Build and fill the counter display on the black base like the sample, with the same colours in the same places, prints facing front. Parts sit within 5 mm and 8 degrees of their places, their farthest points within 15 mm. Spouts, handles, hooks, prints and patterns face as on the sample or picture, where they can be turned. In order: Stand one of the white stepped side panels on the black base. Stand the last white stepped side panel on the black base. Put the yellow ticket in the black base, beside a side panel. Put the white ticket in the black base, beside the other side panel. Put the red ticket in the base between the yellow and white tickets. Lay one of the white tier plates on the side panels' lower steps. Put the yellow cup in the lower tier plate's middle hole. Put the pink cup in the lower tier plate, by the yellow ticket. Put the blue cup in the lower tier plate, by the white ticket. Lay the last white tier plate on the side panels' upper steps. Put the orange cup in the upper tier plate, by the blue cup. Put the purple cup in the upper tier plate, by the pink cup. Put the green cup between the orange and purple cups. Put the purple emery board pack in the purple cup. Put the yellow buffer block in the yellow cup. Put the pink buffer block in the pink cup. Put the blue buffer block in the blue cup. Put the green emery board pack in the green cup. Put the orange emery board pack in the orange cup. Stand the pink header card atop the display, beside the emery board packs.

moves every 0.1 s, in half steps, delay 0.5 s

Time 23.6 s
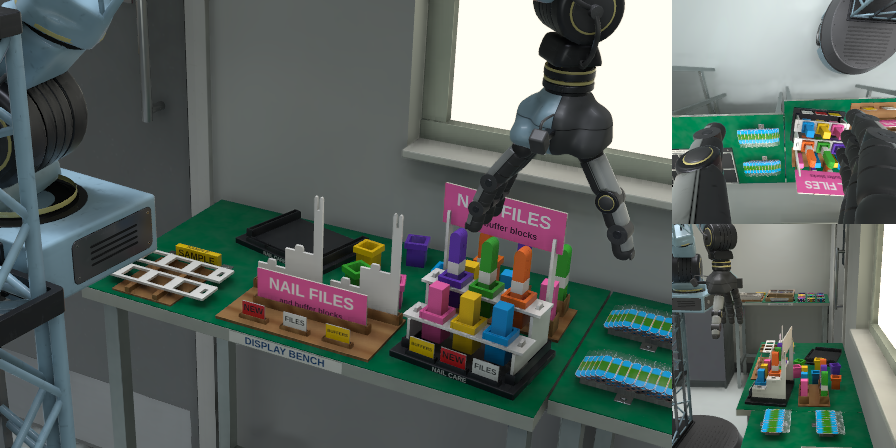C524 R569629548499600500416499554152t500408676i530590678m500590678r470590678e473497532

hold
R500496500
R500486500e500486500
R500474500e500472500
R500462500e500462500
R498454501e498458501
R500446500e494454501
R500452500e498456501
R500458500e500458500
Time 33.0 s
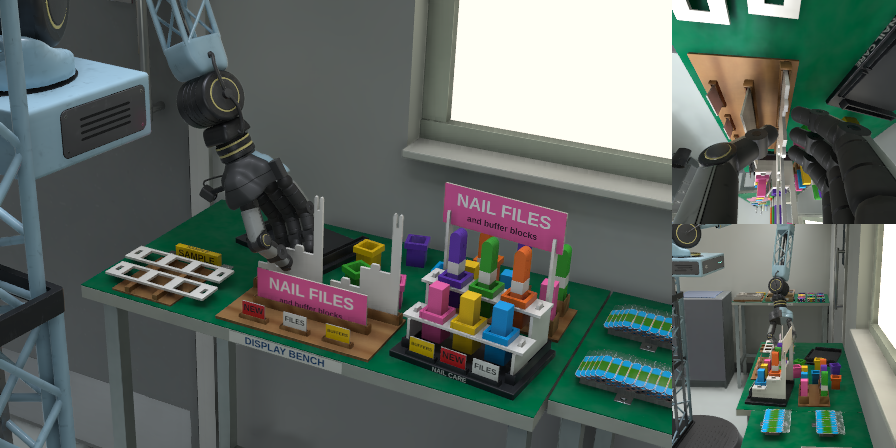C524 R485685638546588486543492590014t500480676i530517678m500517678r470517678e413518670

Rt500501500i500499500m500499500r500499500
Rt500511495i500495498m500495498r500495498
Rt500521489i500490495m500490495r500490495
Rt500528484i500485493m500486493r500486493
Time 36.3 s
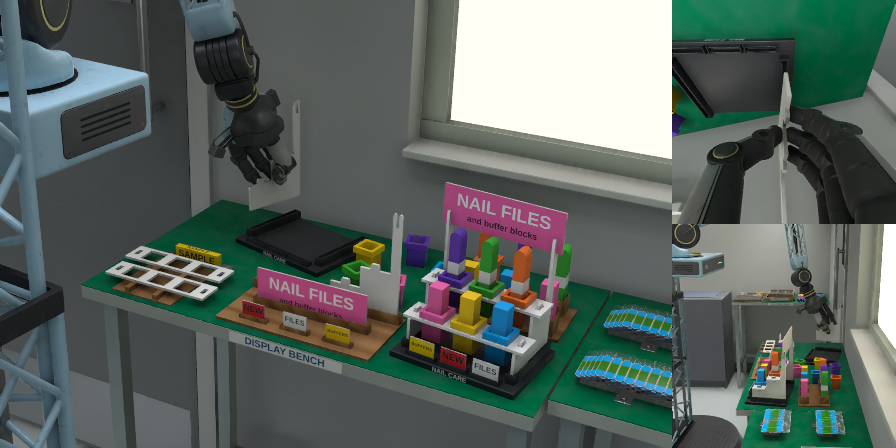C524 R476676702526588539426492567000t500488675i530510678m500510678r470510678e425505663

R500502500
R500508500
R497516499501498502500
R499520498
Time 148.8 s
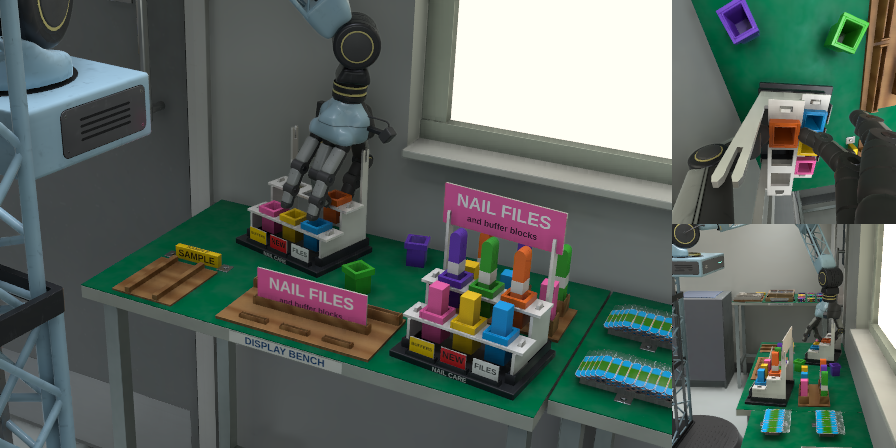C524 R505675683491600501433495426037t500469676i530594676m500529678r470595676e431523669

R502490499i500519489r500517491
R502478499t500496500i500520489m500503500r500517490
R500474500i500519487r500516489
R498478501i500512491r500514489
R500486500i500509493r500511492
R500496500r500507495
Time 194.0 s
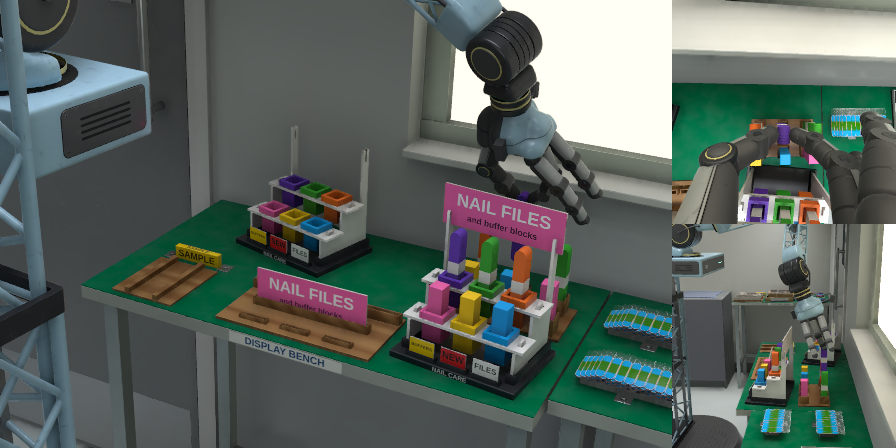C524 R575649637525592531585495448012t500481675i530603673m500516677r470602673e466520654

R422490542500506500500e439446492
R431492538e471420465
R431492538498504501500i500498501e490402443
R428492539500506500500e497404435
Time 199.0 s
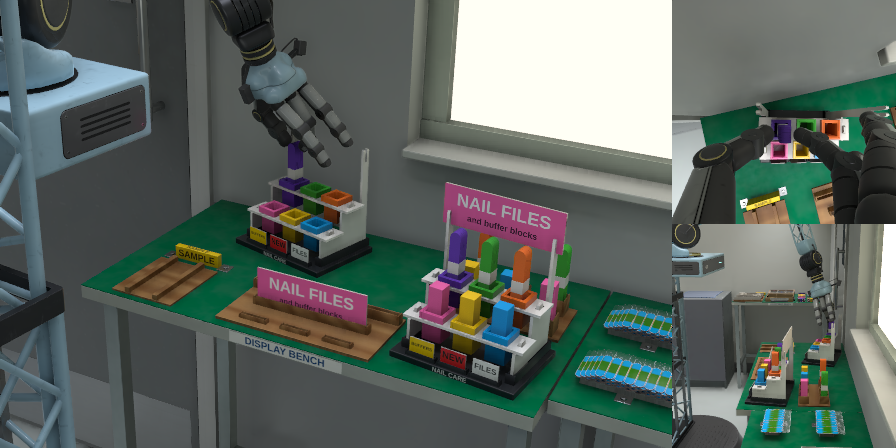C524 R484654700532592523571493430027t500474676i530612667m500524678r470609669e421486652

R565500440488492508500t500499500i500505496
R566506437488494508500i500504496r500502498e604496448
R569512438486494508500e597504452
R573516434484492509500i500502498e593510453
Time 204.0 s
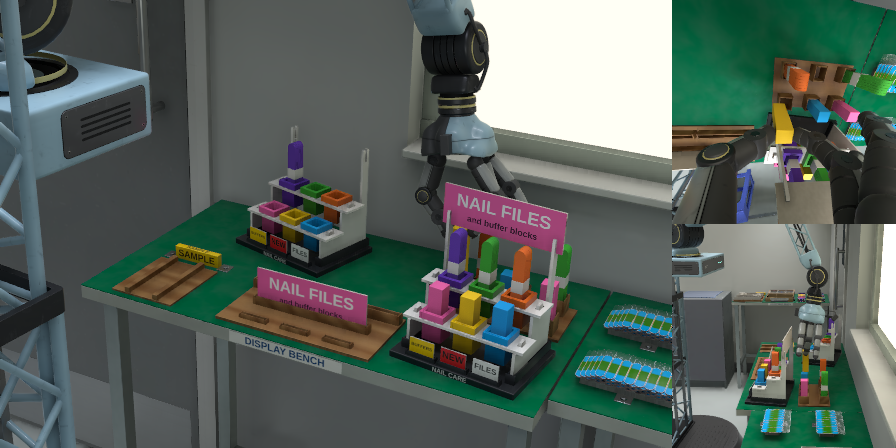C524 R549663634508597479589484458019t500478676i530601674m500520678r470604673e493496613

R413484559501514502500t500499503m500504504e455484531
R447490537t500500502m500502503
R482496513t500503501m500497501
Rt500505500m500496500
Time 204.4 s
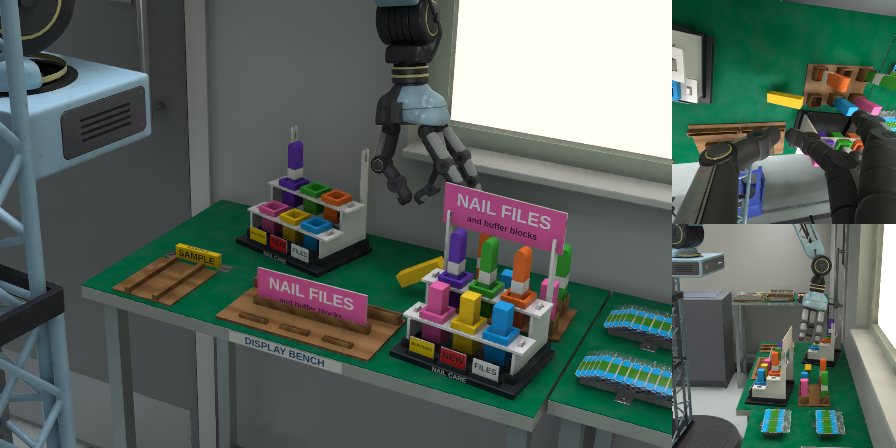C524 R530657647506597478587484453002t500484673i530595676m500510674r470605672e482490621

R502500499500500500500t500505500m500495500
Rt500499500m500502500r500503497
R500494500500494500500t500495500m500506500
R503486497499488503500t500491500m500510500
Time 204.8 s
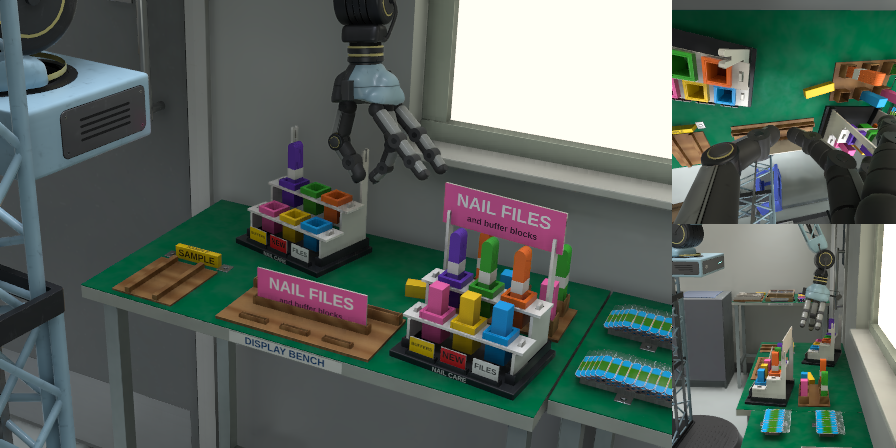C524 R515654658504597477583484446007t500483676i530623658m500513678r470622660e475487626

R508478494497480503500t500489500m500512500
R516474491495470504500t500488500m500512500
R520476486494464505500t500490500m500509500
R527484481493464503500
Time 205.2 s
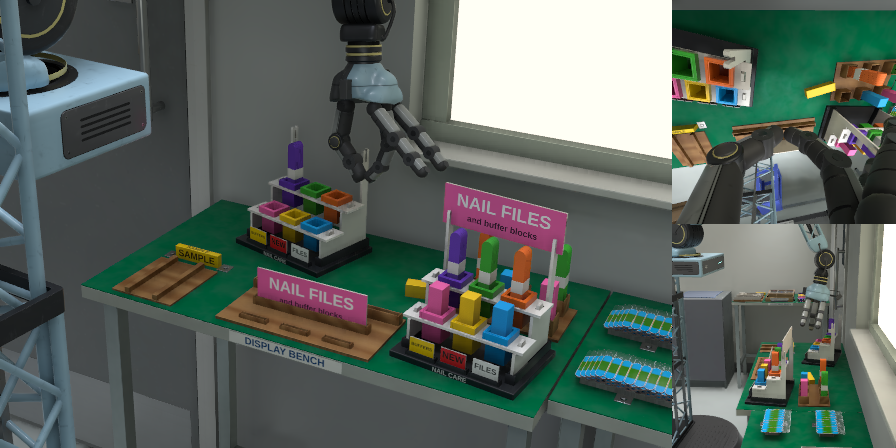C524 R515654658504597477583484447001t500486676i530625657m500511678r470623659e475487626

R529496478493466503500t500497500
R529504478493466503500
R528512479493464503500
R528518480492464501500e518516496
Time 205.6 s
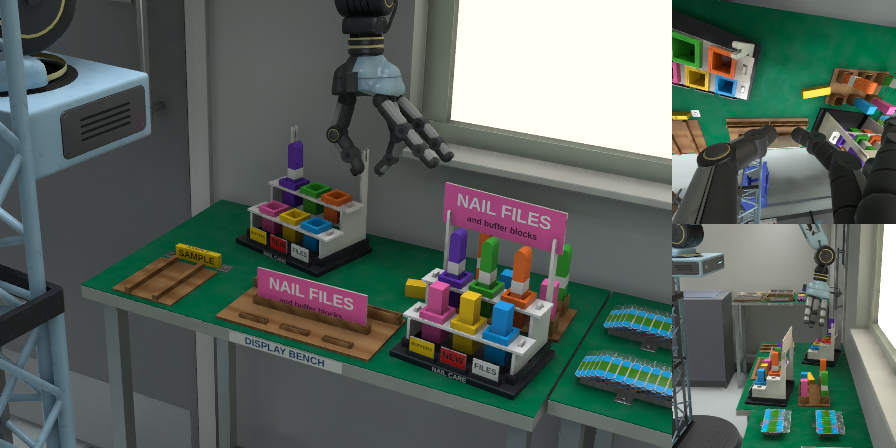C524 R518649656506597476592485463026t500475676i530625657m500524678r470622659e476484622

R525524482492464501500
R522526486492466501500
R518530485493466499500
R515532489493464499500
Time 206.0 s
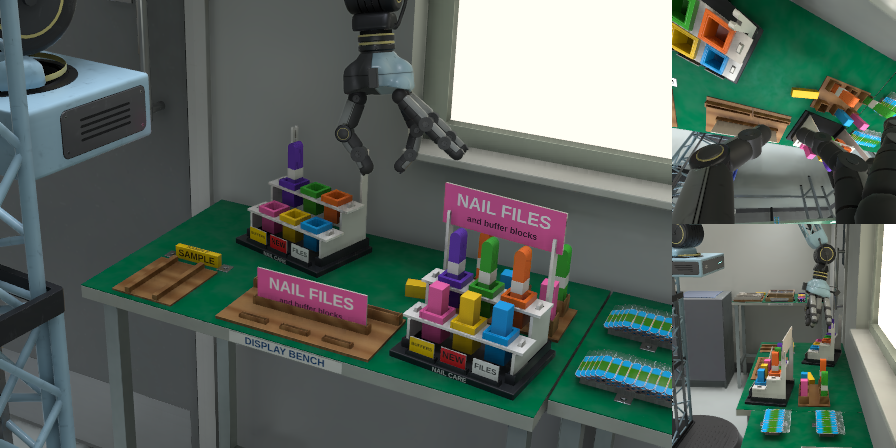C524 R524649651510596473599487490033t500470676i530625657m500527678r470622659e479485620

R511534491493464499500
R511538491493464499500
R509538491493464499500
R506538493492464497500e494524529
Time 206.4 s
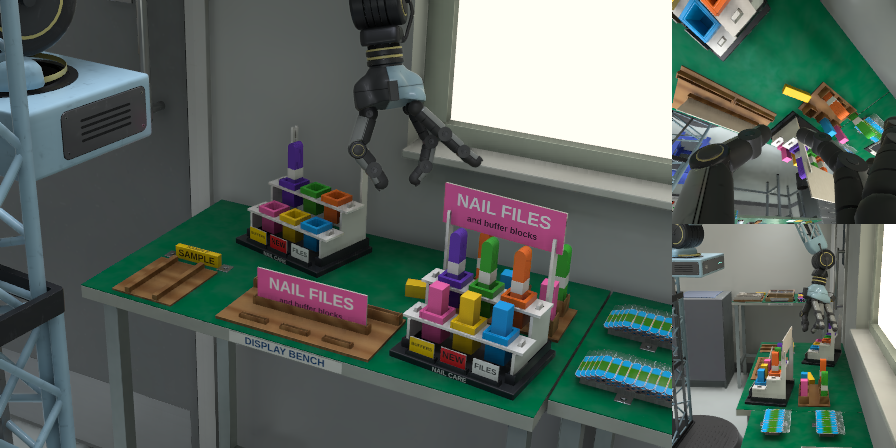C524 R530654648516594471598489517034t500470676i530625657m500527678r470622659e482489621

R504538494492464497500
R504538494494466496500
R504540494494466496500
R505538496493464494500
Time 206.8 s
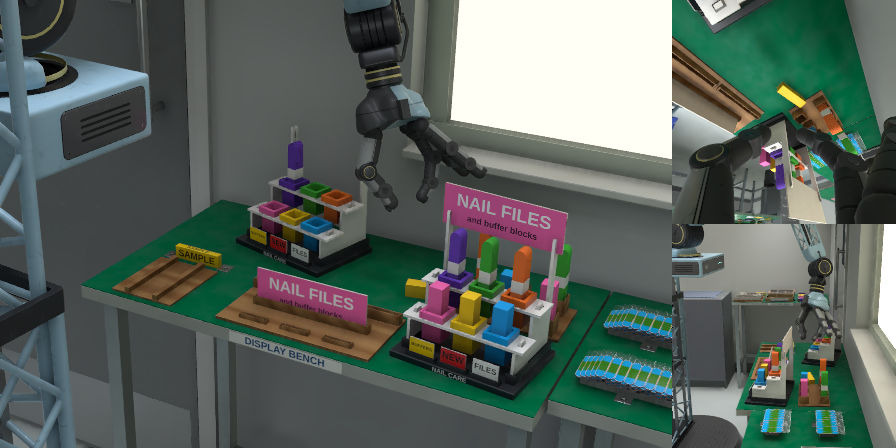C524 R532662646524593471590491543034t500470676i530625657m500527678r470622659e482495626

R503540497493464494500
R501538497495464494500
R501534497495470494500e437542568
R499524498496478495500
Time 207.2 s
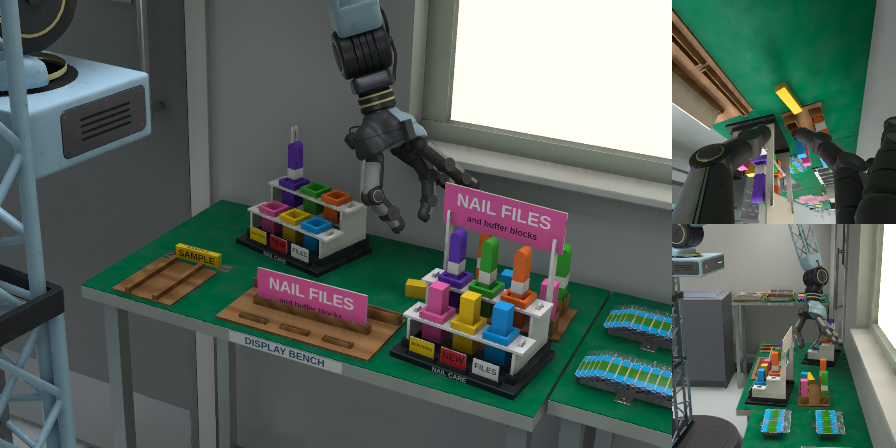C524 R534670644533591474575492566034t500470676i530625657m500527678r470622659e479500634

R501518497498482496500e455530542
R501518497498482496500e472526530
R498524496496480495500e509520505
R501528497496476495500e544512480
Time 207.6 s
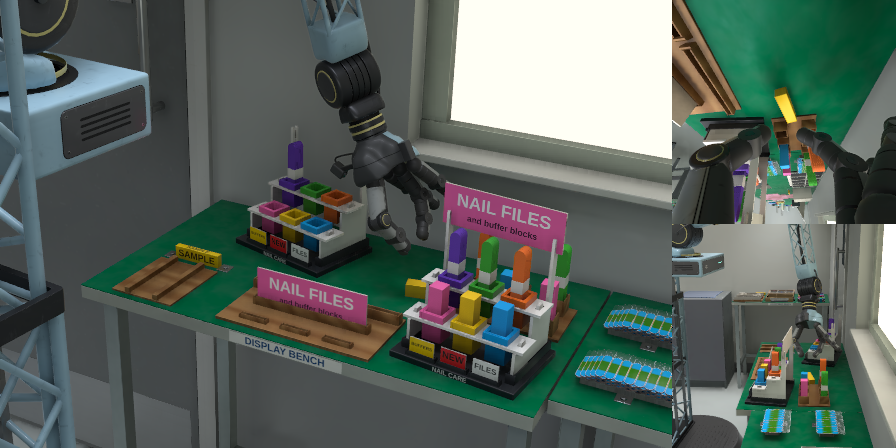C524 R535679643542588480554494584034t500470676i530625657m500527678r470622659e468509647

R501526497498476496500e553512472
R500520500498480496500e544510476
R499514503498484496500e533508481
R501508502e519506489
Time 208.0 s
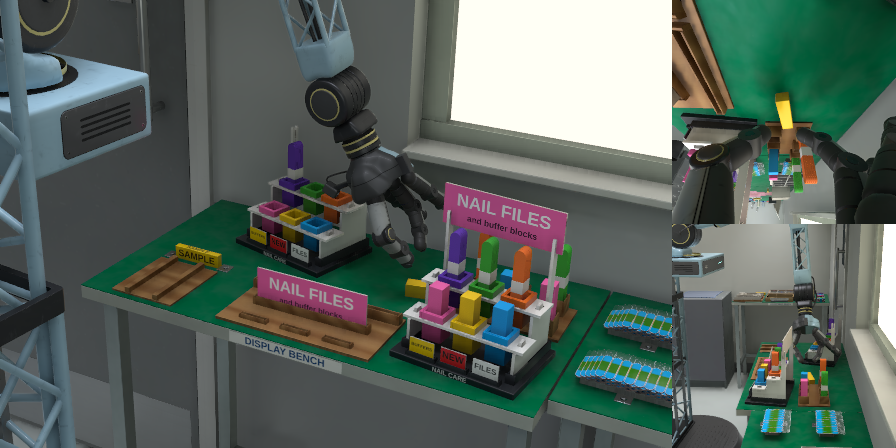C524 R535683643547587484541494591034t500470676i530625657m500527678r470622659e463514653

Re508500494
hold
hold
R499508498503500501500
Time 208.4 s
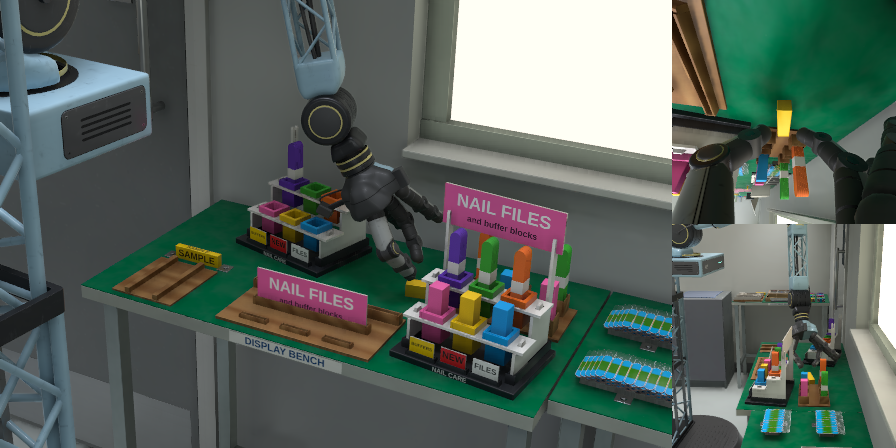C524 R535688643552585490526496596034t500470676i530625657m500527678r470622659e472517649

R499520498
R499532498
R500536500t500502500m500498500r500502498e516532501
R500530500502498499500t500505500m500495500e511528504
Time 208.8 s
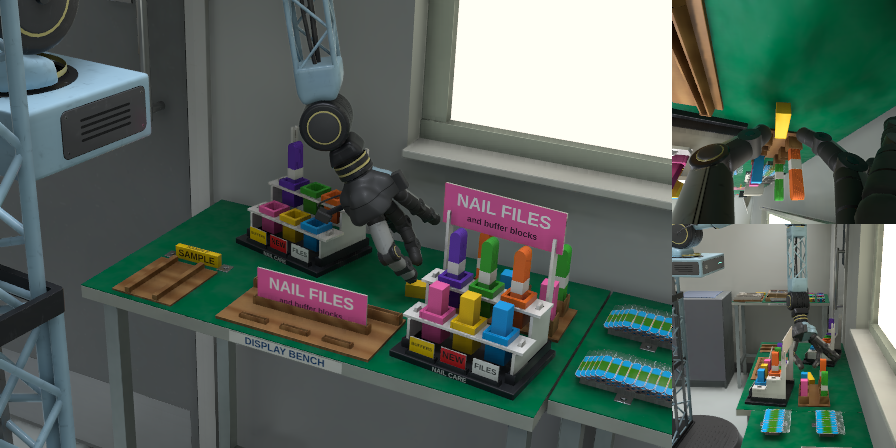C524 R535689643552585491524496597034t500470676i530625657m500527678r470622659e473517648

R500520500e511520500
R500510500t500505500m500495500r500503497
Rt500505500m500495500
Rt500505500m500495500
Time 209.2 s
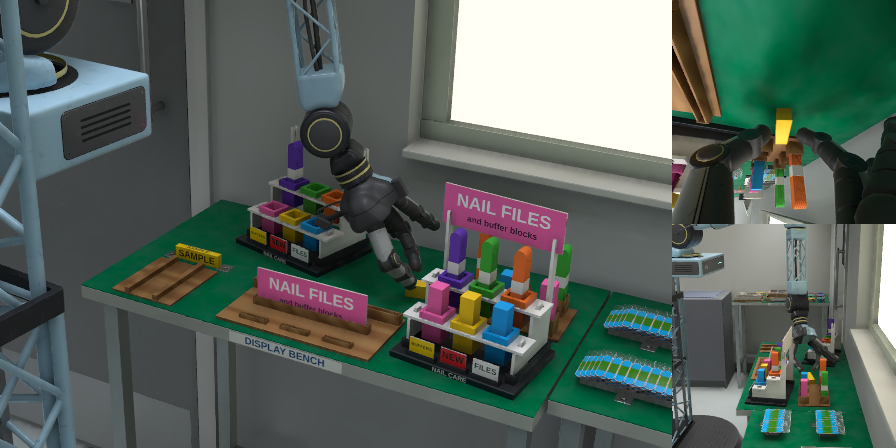C524 R535694643552585492524495597034t500470676i530625657m500527678r470622659e477522647

Rt500502500m500499500
Rt500503499i500499501m500496498r500503497
Rt500505498i500494505m500491497r500500499
Rt500507497i500493506m500487495r500496503
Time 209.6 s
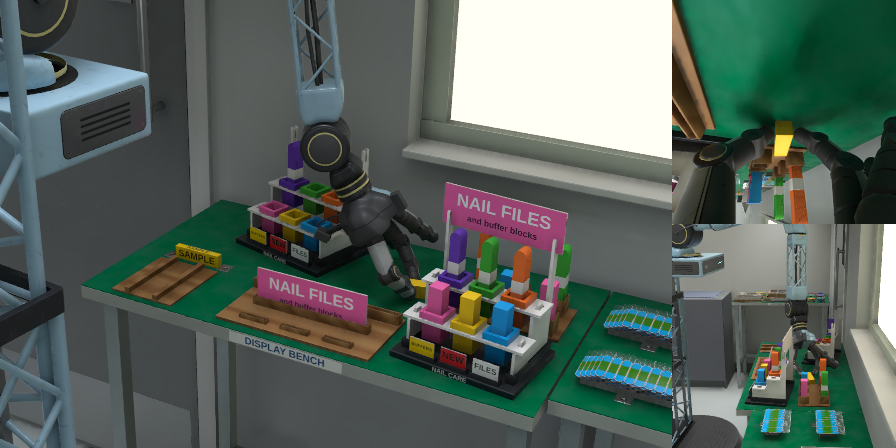C524 R535698643552585493523494597023t500475676i530625657m500522678r470621660e478525647

Ri500493506m500488496r500493505
R500498500t500508497i500492506m500488496r500494504
R500486500i500492506r500497502
R500470500i500492506r500500499
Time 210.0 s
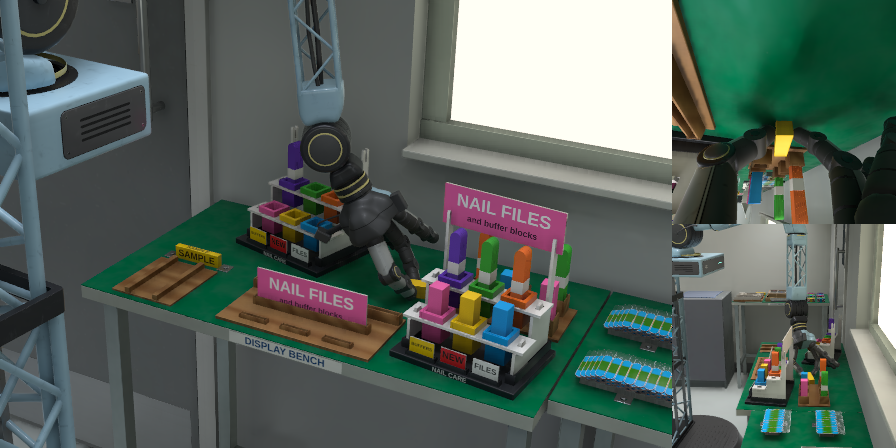C524 R535698643552585493523494597020t500477676i530623658m500521678r470620662e478525647

R500458500500502500500i500492505r500502499
R499454498500506504500i500492505
R498456501502514510500
R496460502505522515500i500494503e445464523
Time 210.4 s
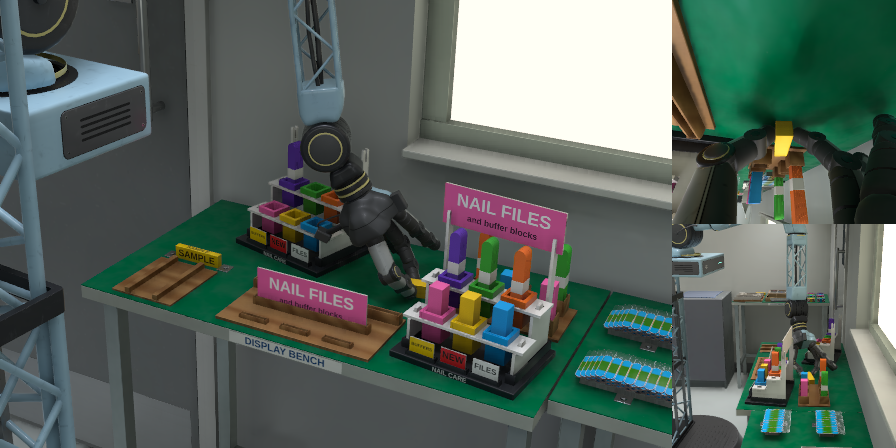C524 R535697643552585493523494597019t500478676i530614666m500520678r470606671e478523647

R493468503505522515500e432478535
R493476508503516512500i500495502e432494540
R495484502505514511500i500495502e421512553
R495484502504514509500i500495502e400530565
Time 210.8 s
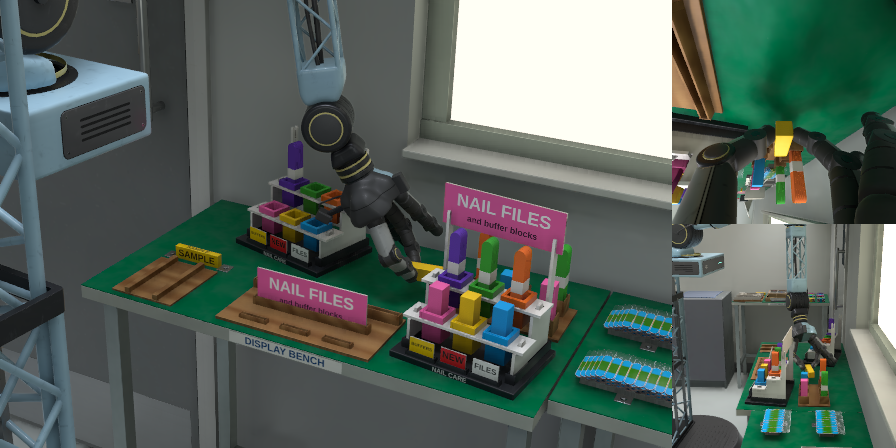C524 R535687643549587491528494596019t500478676i530605672m500520678r470607671e474514646

R490476507505518511500e391536565
R487466510509524516500e407530551
R484462509510528517500e444510526
R481464506513530518500e476488504
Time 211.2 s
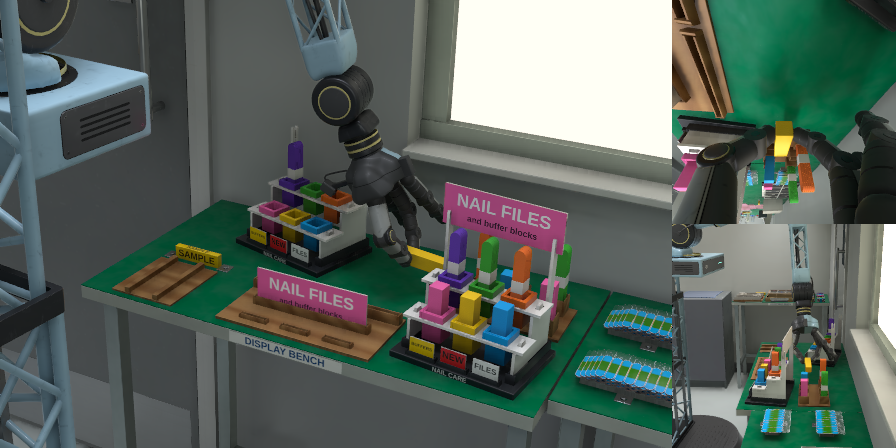C524 R533682643537592489543494590019t500478676i530598675m500520678r470608671e460512654

R479466507515530518500e494478492
R478468510515530518500e507472486
R477470513515530518500
R475470513516528517500
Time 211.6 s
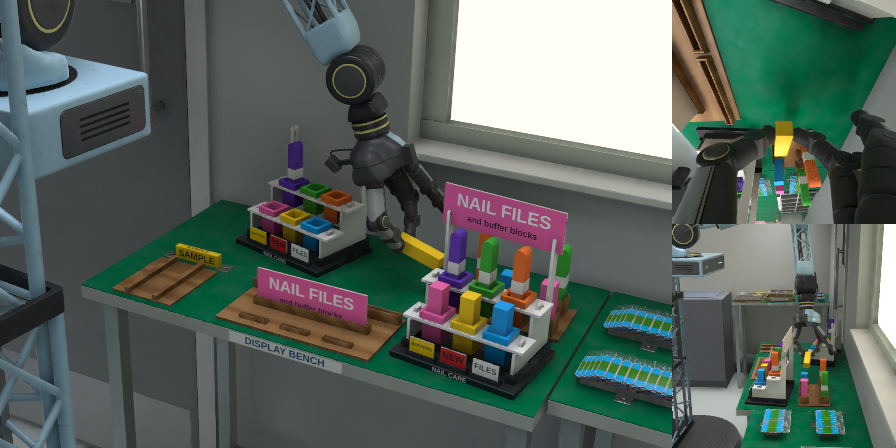C524 R530674646525596490559493580019t500478676i530596676m500520678r470608671e443516663

R474472514517528514500
R474472516519530513500e526454466
R473476517521530512500e534448458
R473476517521530512500e528452461
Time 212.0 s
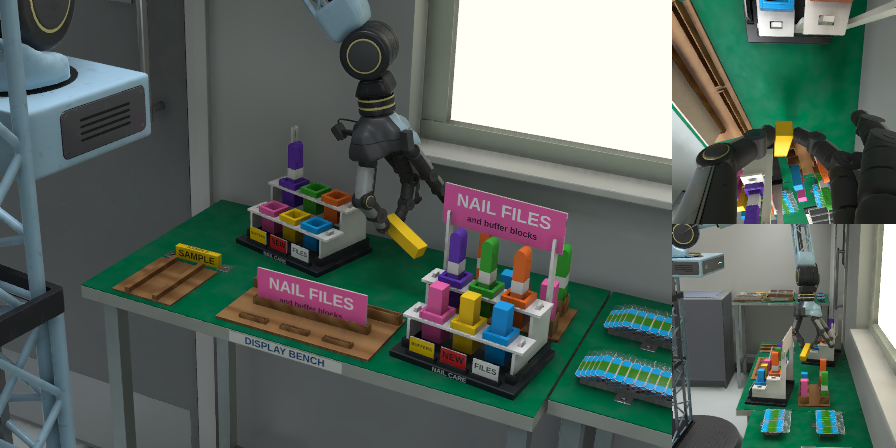C524 R525668648513599496575493566019t500478676i530595676m500520678r470608671e443511661

R472476520520530511500
R470478520522528510500
R471480518523528507500
R469480519523530507500
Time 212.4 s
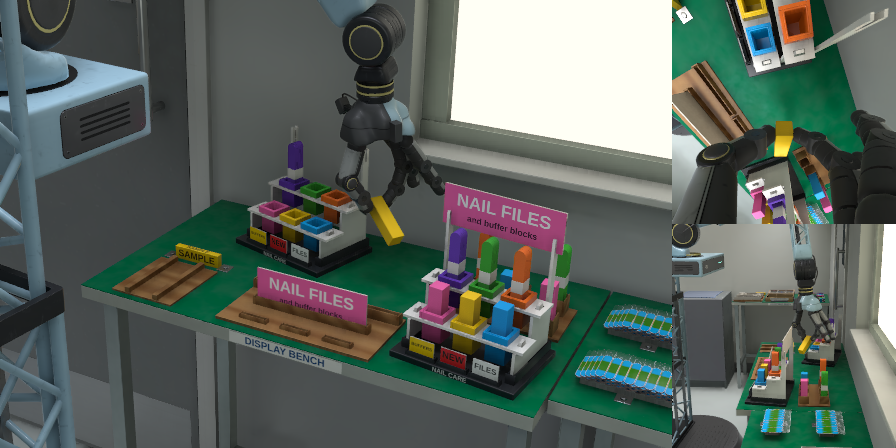C524 R519663652504600508588493547019t500478676i530595676m500520678r470608671e447501654

R468480521522530505500
R466482522521528503500
R466484522523528503500
R466486522523530503500
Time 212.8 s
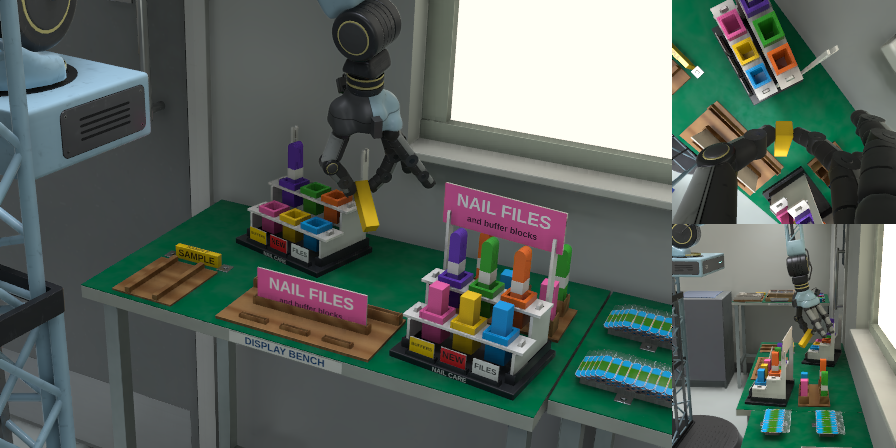C524 R513658657501597524597493525019t500478676i530595676m500520678r470608671e451492647

R467488524522530501500e476496509
R465490525523528498500e466504518
R465492525523528496500e461510524
R466494522523530496500e454516530
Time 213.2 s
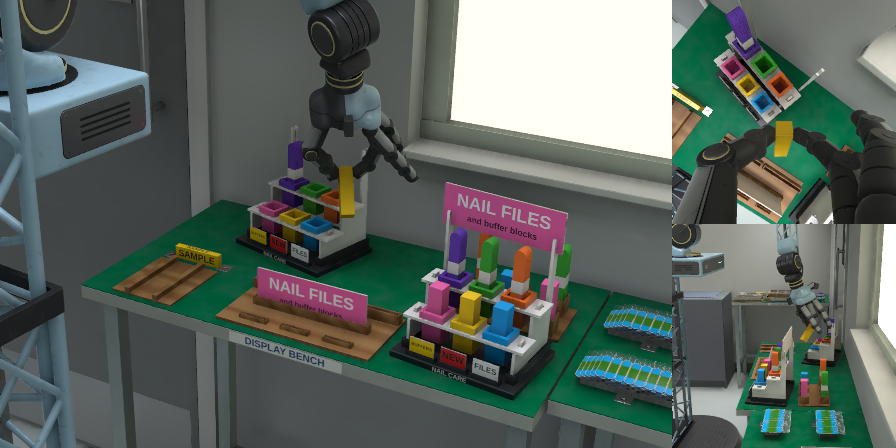C524 R506654662506592539600493502019t500478676i530595676m500520678r470608671e450486643

R465496525524530494500
R464502527524530494500
R466506526523530492500
R466512526522530490500
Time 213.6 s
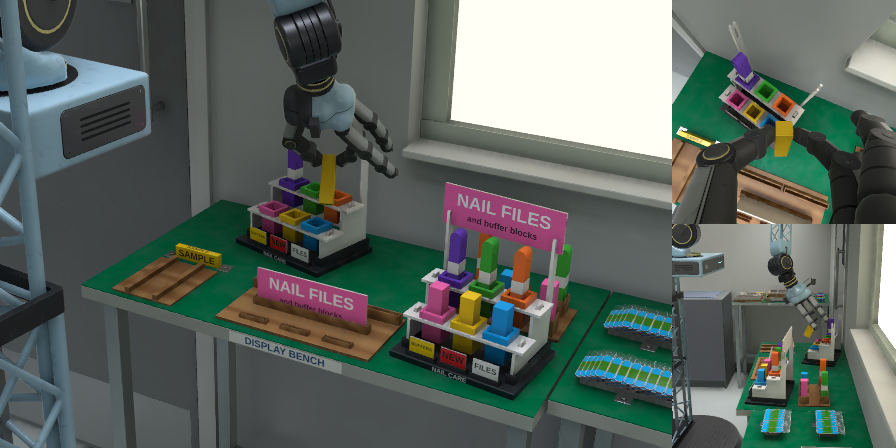C524 R498651667516585551598494479019t500478676i530595676m500520678r470608671e443486646

R466518526521530488500e425560552
R468524526521530488500e423568553
R472528521518530487500e423574548
R479534516518530485500e426578545
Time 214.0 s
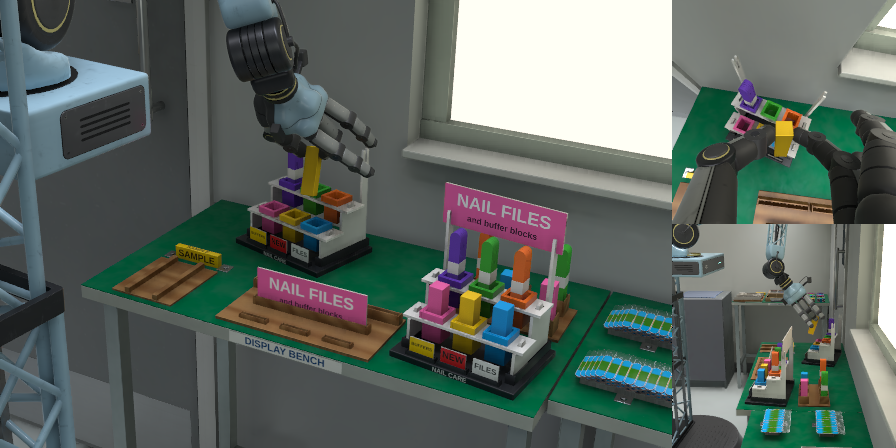C524 R492651673532574559590495457019t500478676i530595676m500520678r470608671e432492654

R485532511517524488500e441572535
R490526507511516491500
R496516502506510495500
hold
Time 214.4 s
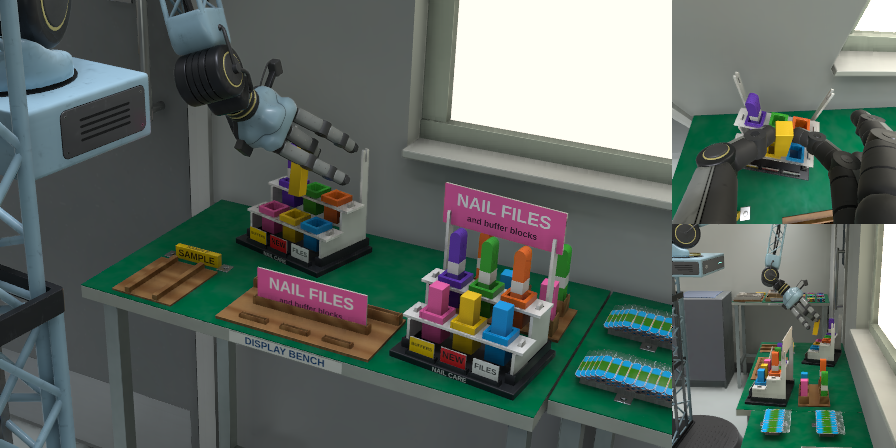C524 R486655678551562559578495437019t500478676i530595676m500520678r470608671e417504664

hold
hold
R500508500499500498500
R500516500
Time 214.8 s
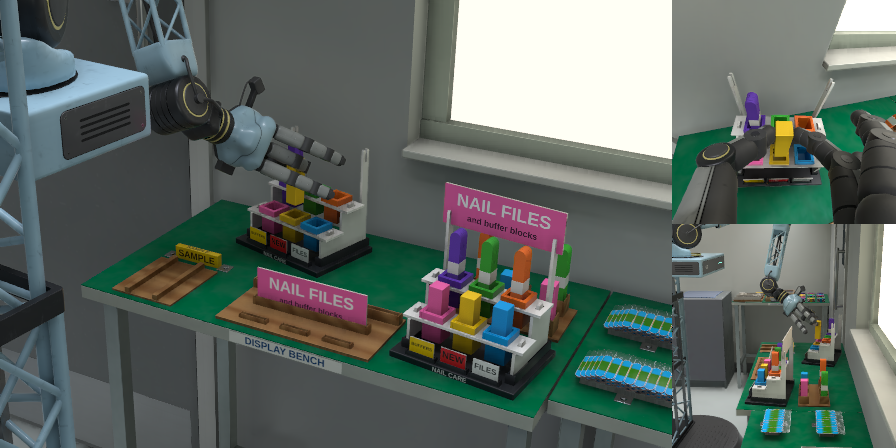C524 R484660680563553556568496427019t500478676i530595676m500520678r470608671e408516669

R499520503499500498500
R501522502
R500526500
R500532500
